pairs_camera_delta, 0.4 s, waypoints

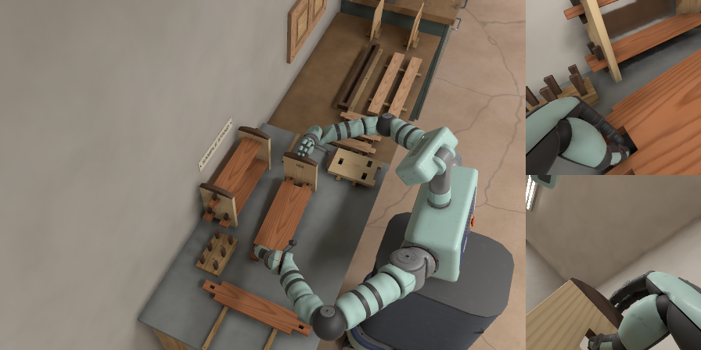R 142 -61 1739, -42 78 -45, -5 -52 -85, 37, tips 13 14 104, 17 64 105, 3 64 105. L 14 279 1701, 21 24 95, 90 32 -28, 0, tips 13 -32 105, 14 -47 105, 5 -36 63. Base. Camera 2363, -3 -60 -80

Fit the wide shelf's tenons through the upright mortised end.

R: position x=+0 y=+0 z=-1 rotation rx=+0.0 ry=-0.1 rz=+0.1 grip=-15 thumb thumb_x=+3 thumb_y=+36 thumb_z=-13 index index_x=+0 index_y=-24 index_z=-7 middle middle_x=+0 middle_y=-12 middle_z=-4 | L: position x=+7 y=-14 z=+9 thumb thumb_x=+0 thumb_y=+0 thumb_z=+0 index index_x=+0 index_y=+0 index_z=+0 middle middle_x=+0 middle_y=+0 middle_z=+0 | base forward=+0 left=+0 turn_left=+0.0
